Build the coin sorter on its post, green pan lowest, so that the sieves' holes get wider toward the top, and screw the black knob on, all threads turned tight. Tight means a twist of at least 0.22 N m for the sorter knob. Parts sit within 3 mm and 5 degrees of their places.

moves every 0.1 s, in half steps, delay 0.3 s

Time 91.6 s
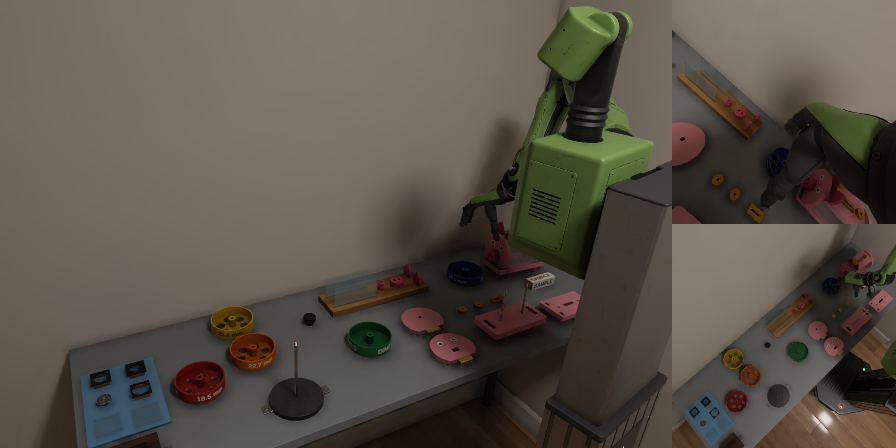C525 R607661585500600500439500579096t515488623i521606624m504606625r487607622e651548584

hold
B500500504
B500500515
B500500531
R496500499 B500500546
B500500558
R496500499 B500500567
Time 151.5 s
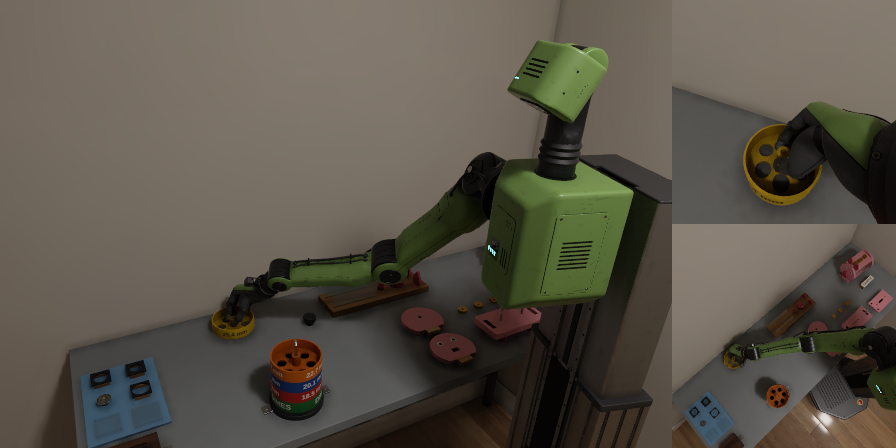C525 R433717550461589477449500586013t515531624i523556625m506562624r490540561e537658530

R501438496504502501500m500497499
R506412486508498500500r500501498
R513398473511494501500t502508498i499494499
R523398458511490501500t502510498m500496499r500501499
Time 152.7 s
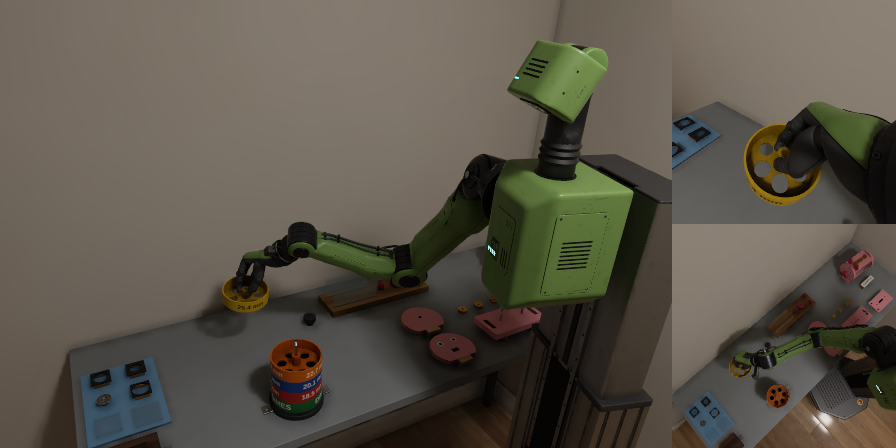C525 R448679528465592481435490576011t515532624i524555625m506561625r490543556e549663534

R564482404495476497500
R564484404495476497500
R564484404493474498500
R563486409491476497500
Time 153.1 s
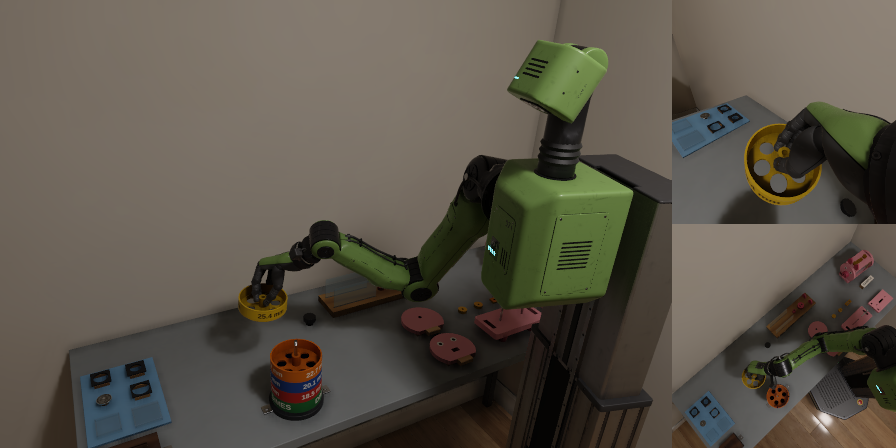C525 R463673507471592474423493563010t515532624i524555625m505561625r490543556e556670525

R557490417491478497500
R545498433493480496500
R533506451495484497500
R519506473
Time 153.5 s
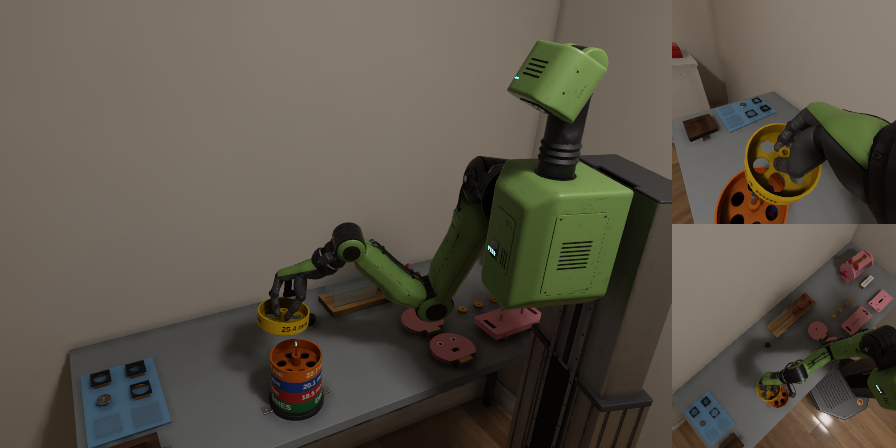C525 R475670490477591466414497551010t515533624i524554625m505561625r490543556e561674515

hold
hold
R499500498499500498500t500509498i499495499m501494498
hold
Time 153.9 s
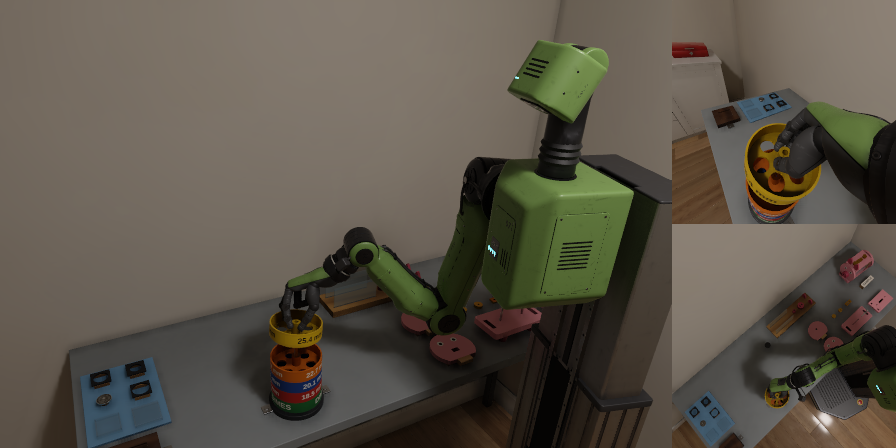C525 R482670482481590462410499543010t515533624i524554625m505561625r490543556e567677505

hold
hold
hold
R499502498504496499500
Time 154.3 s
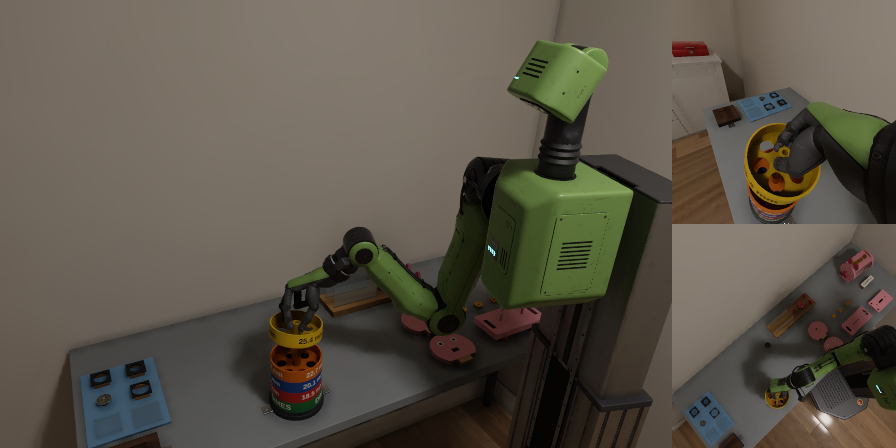C525 R482671482482590461410500543009t515533624i524554625m506561625r490543556e566677505

R499504496506492498500
R497504497508492498500
R497504497508492498500
R499504496508492498500
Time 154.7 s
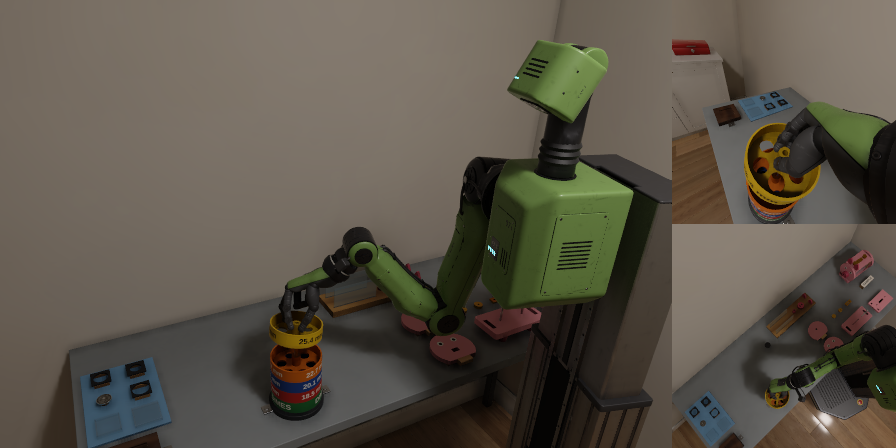C525 R482671482483591462409500541009t515533624i524553625m507561625r490543556e566677504

R501506496506492498500
R501506496506492498500
R499506496508490498500
R499504498508490498500
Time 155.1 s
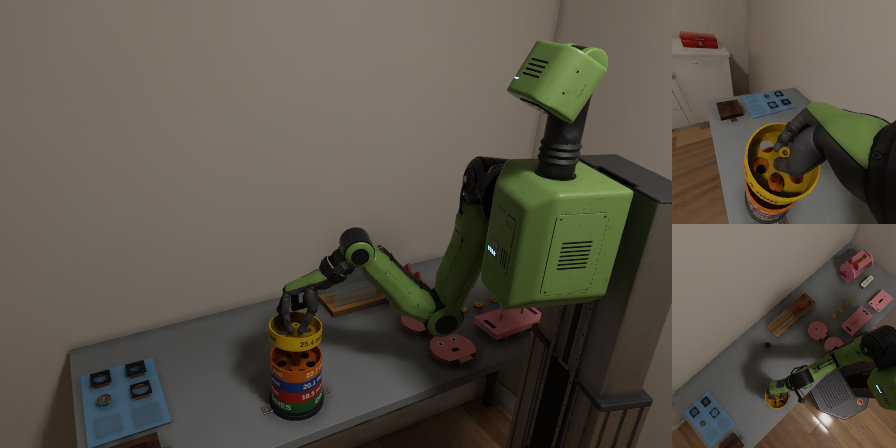C525 R481672481487593466406499535009t515533624i524553625m507561625r490543556e565676503

R499504498506492498500t501510497i499497498m499493496
R499506498504494499500
R499510498
R500514500
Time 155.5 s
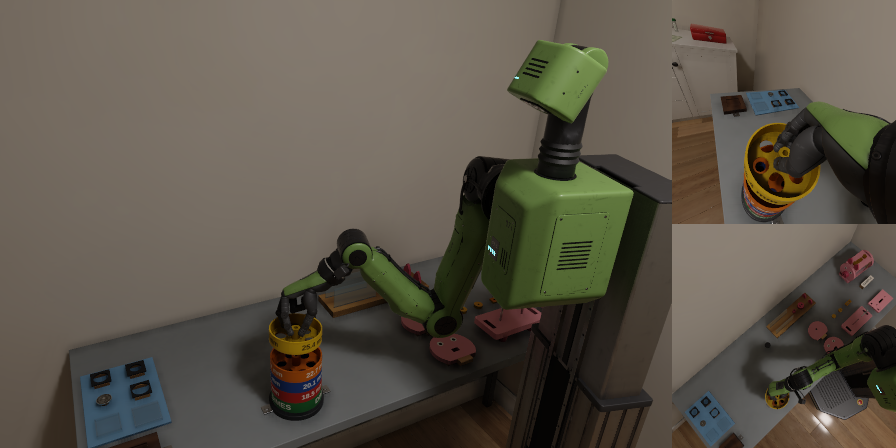C525 R481673481490595470404499529009t515533624i524553625m507561625r490543556e564676502

R502514499
R500508500
R500504500
R500500500
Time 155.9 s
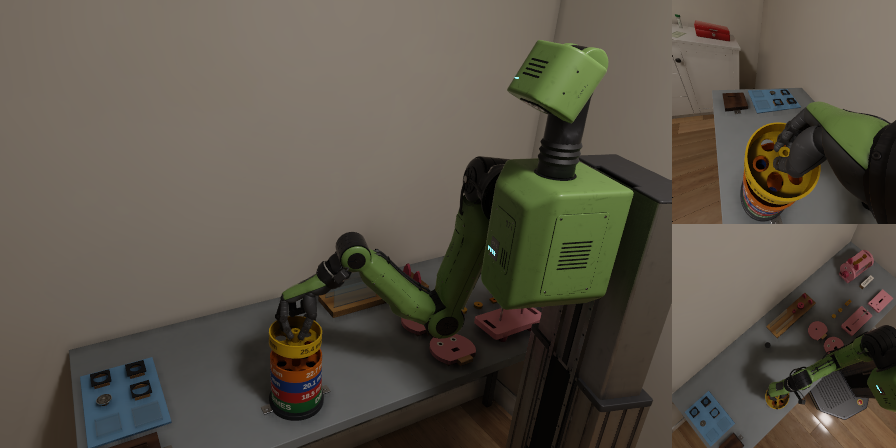C525 R481676481491595471404499527009t516533624i524554625m506560624r490543556e565676502

hold
hold
hold
R500520500495506504500
R501540502489512505500
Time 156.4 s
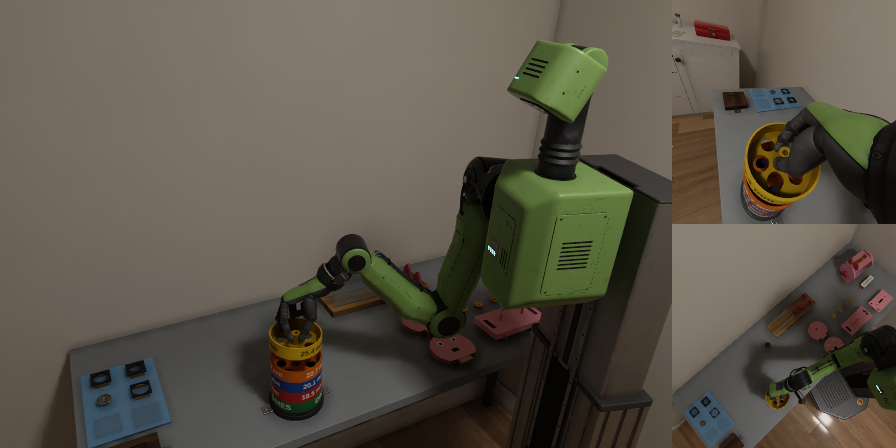C525 R481677481491595471404499527009t516533624i524554625m506560624r490543556e566677502

R503542503490510503500
R502528501t499507498i499498500m500495498
R500516500t500502499i500499500m500498499
Rt500499500i500501500m500501500
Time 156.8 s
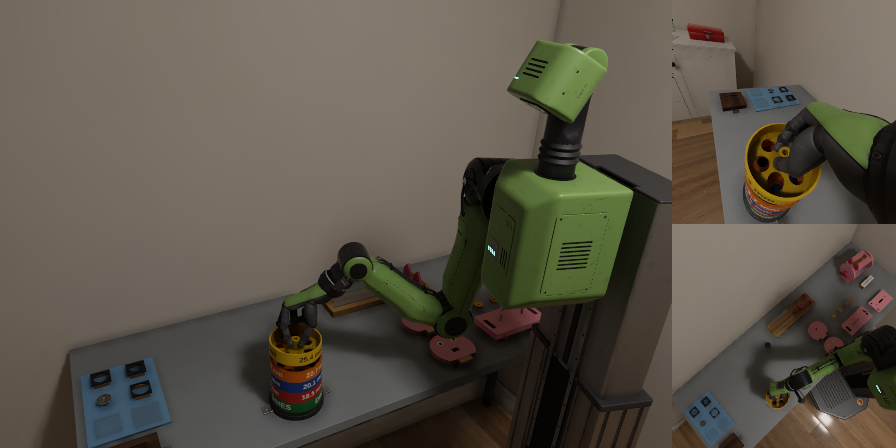C525 R481682481487594467405499532009t516533624i524554625m506560624r490543556e570677503

Rt500498500i500502499m500502500
Rt500497500i500503499m500503500
Rt500497500i500503500m500503500
Ri500503500
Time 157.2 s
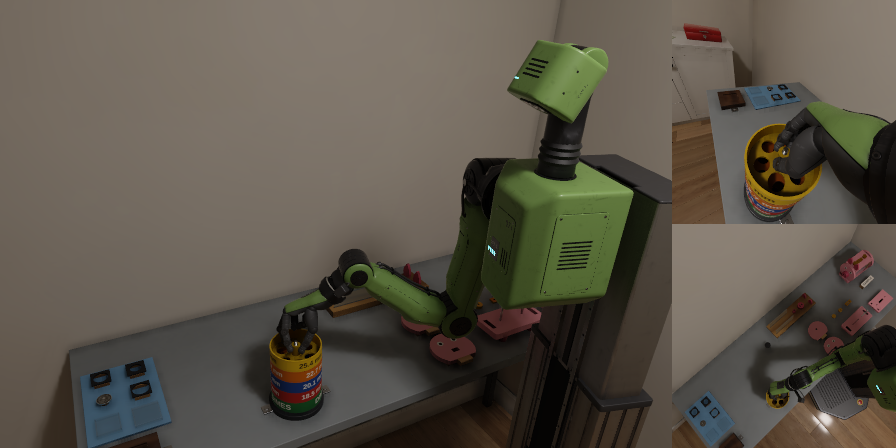C525 R481685481487593467406499533011t516532624i524555625m506561624r490543556e573678504

Rm500499500
Ri500506500m500499500r500498504
Rt499500500i500506501m500500501r500497506
Rr500498508
Rm501501501
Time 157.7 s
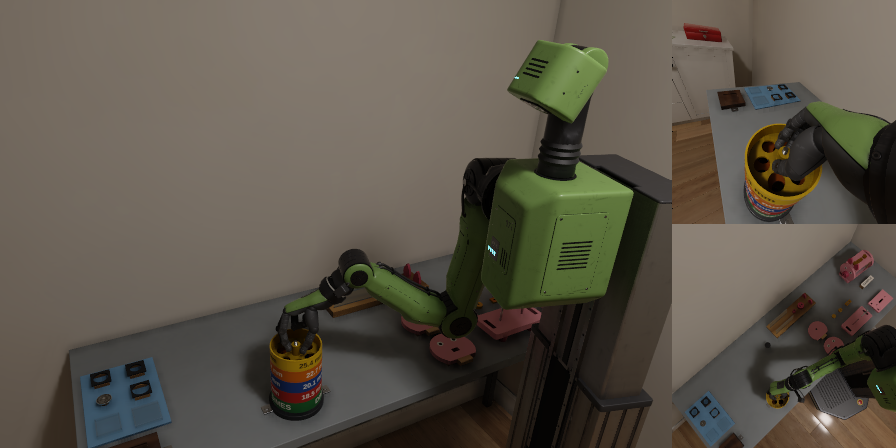C525 R481685481487593467406499533018t516529624i524560624m506563624r490543556e573678504

Ri499501500m501501500r500500504
R500498500
R500490500e500490500
R500474500r500500501e500474500
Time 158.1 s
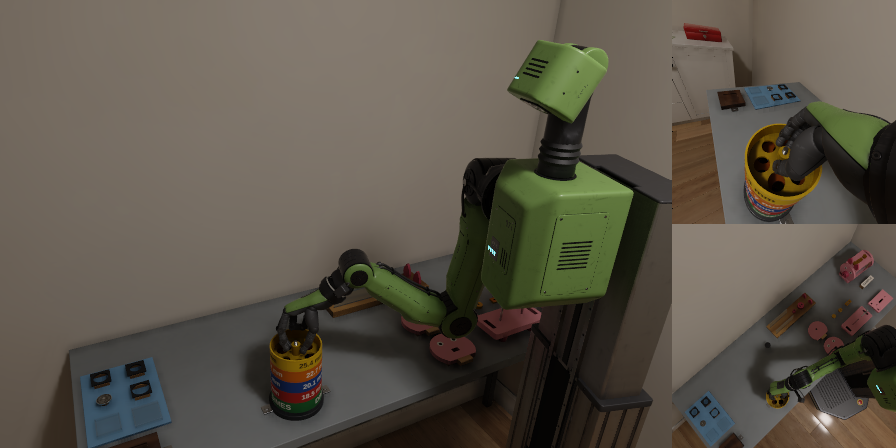C525 R481685481487593467406499533021t515529624i524565625m506565625r490541564e573678504

R500458500e500460500
R500448500e498454499
R500444500e494454500
R500452500e498456499
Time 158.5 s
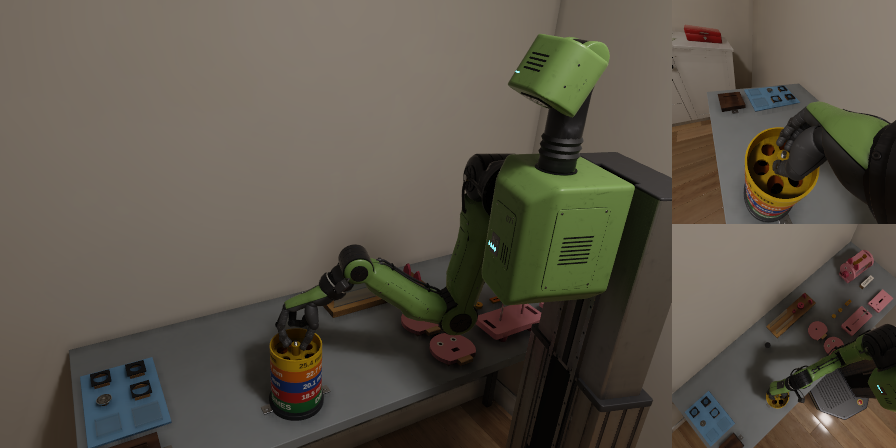C525 R481681481487593467406499533021t515529624i523565625m507565625r490540566e573676504

R500456500e500456500
R500462500e504458501
R500474500e508462500
hold
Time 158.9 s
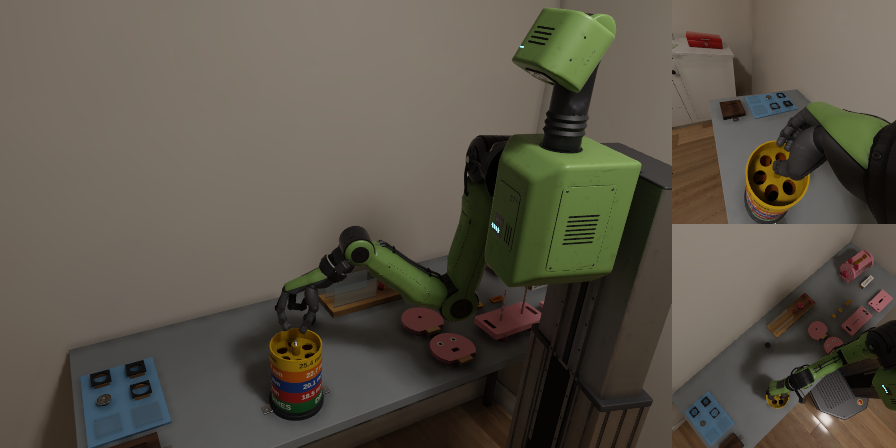C525 R481670481487593467406499533021t515529624i523565625m507565625r490540566e572666504

hold
hold
hold
hold
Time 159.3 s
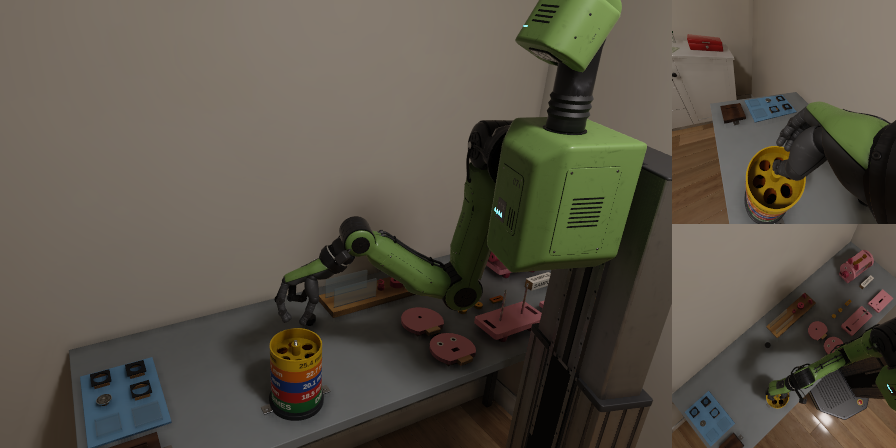C525 R481666481487593467406499533021t515529624i523565625m507565625r490540566e573659504

R502510522506500500500t500492500i500507500m500507500
R504522549514502498500t500488500i500512500m500512500
R505532574522500496500
R503538587527500494500
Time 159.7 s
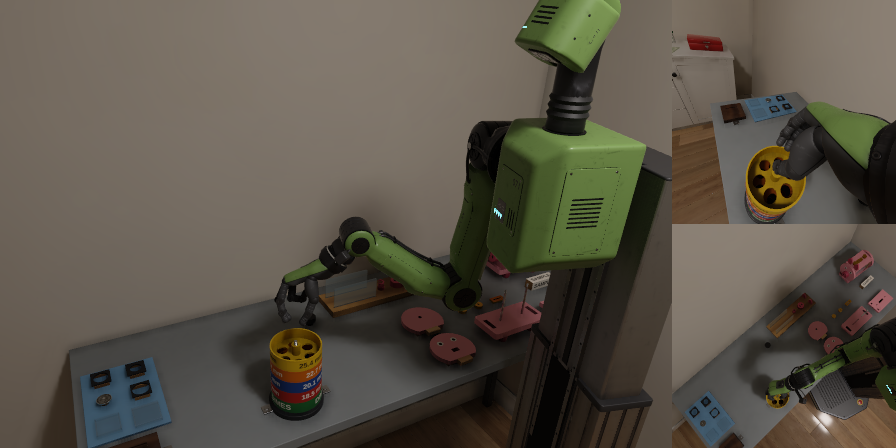C525 R481666481487594467406498533022t515529624i523565625m507565625r490540566e573659504

R504542593527500494500
R505542594527498494500
R507542594529498493500
R505540594527498492500
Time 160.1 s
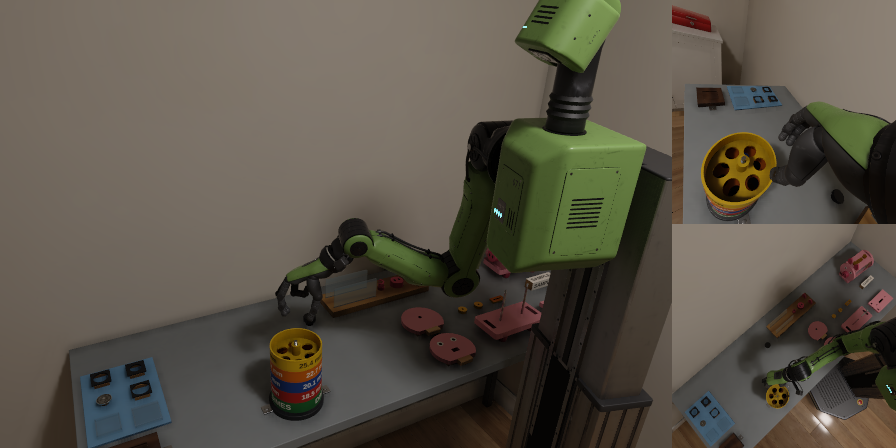C525 R482673497490598483406496533045t515517624i523577625m507577625r490540566e575657516

R503542595527496492500
R503542595527496492500
R505542594524496491500
R505542594522496491500
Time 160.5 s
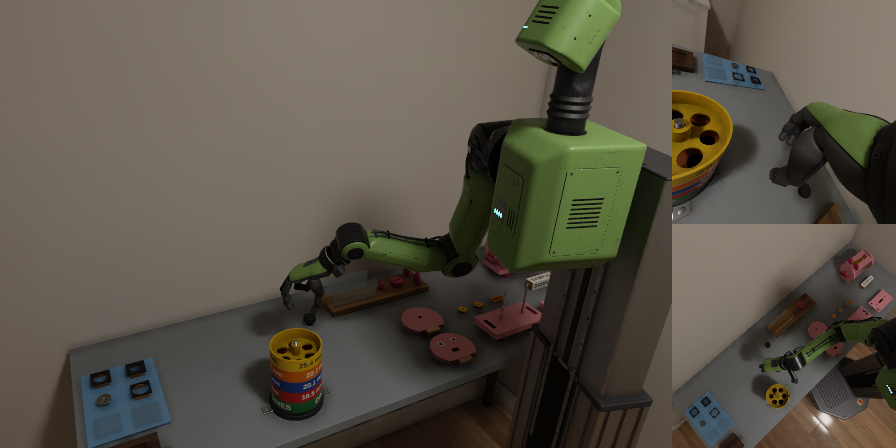C525 R483684520496600505405494529045t515517624i523577625m507577625r490540566e578652535

R503546595522496491500
R504552591519496492500
R504558576514496492500
R507562560510496493500
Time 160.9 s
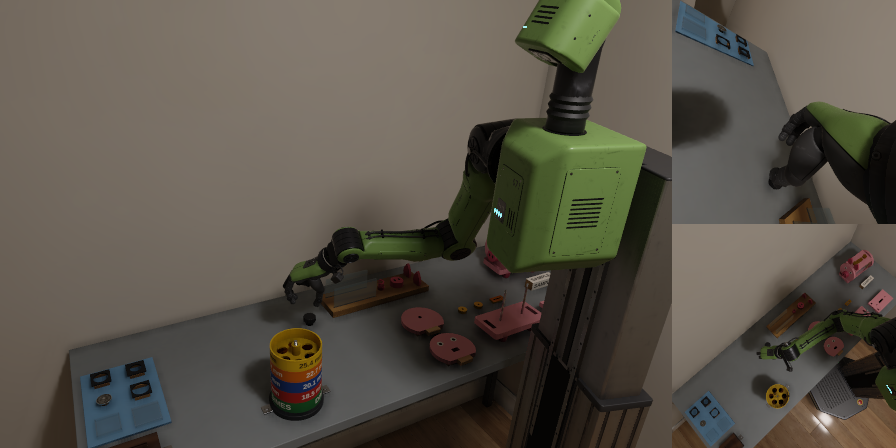C525 R484693541502597522403496526045t515517624i523577625m507577625r490540566e578647545

R506554540505494494500
R506542521503494497500
R502524508
hold
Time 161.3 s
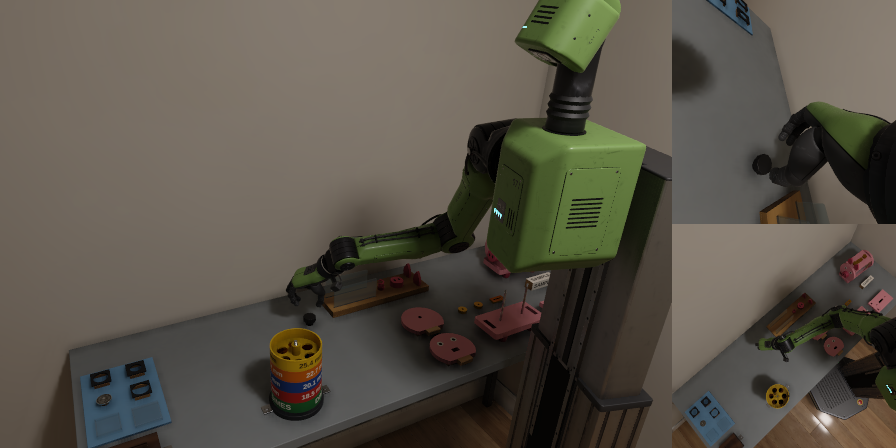C525 R485705554506595529403499523045t515517624i523577625m507577625r490540566e578645547

hold
hold
hold
R502520499500494500500t500503500i500499500m500499500
R502540499500490500500t501507500i500497500m500497500r500500498
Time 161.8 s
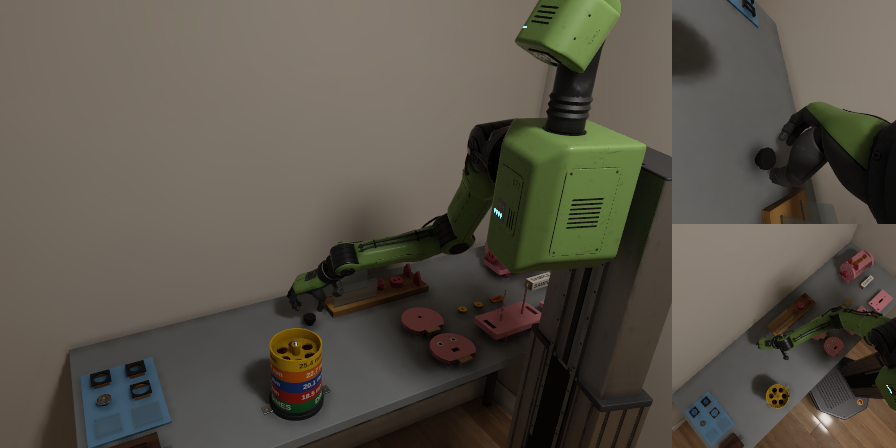C525 R486709555506595530402500520045t515517624i523577625m507577625r490540566e578646546

R502544499500488500500t500501500i501500500m499500500r501500500
R500534500500490500500t500504500i500498500m500498500r500500499
R500520500t499500500i500497500m500497500r500500501
Rt500503500i500498500m500498500
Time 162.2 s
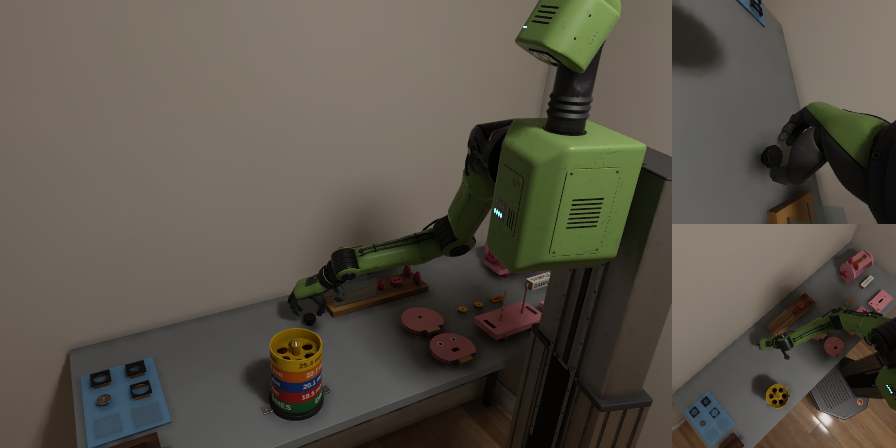C525 R486714555505595530401500516040t515521624i523575625m507575625r490540565e578647545

Rt500507499i500496500m500497500r500500498
Rt500501500i500499500m500499500r500500501
Rt500504500i500497500m500497500r500500499
Rt500497500i500495500m500496500r500500502
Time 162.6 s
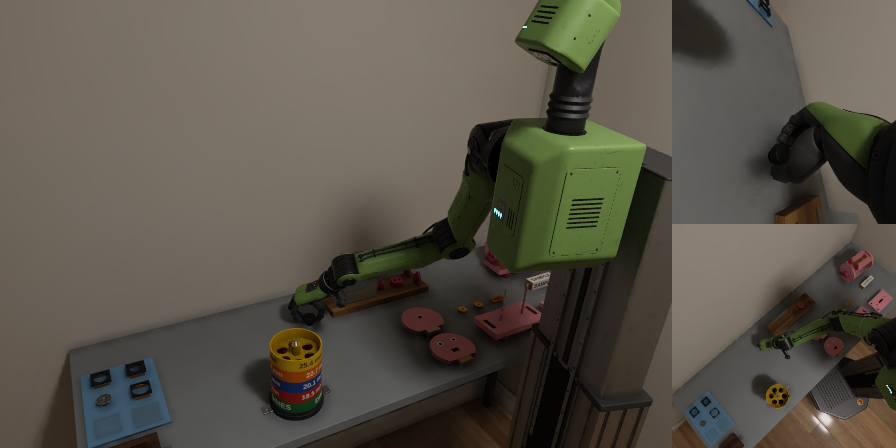C525 R486718555504595531401500512035t515523624i524573625m506573625r490540565e578648543

Rt500498500m500496500
Rt500501500i499500500m500501500r500500501
Rt501509499i500501500m500499500r500500498
Rt501509499r500500497
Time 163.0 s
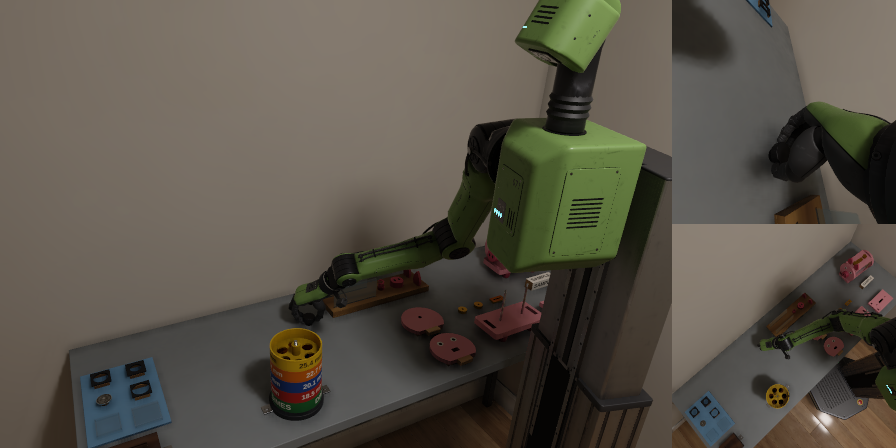C525 R486718555504595531401500513032t515523624i524570625m506570625r490540566e578648543

Rt500505500i500499500r500500497
Ri500497499m500497499r500500497
Rt500504499r500500497
Rt500505499
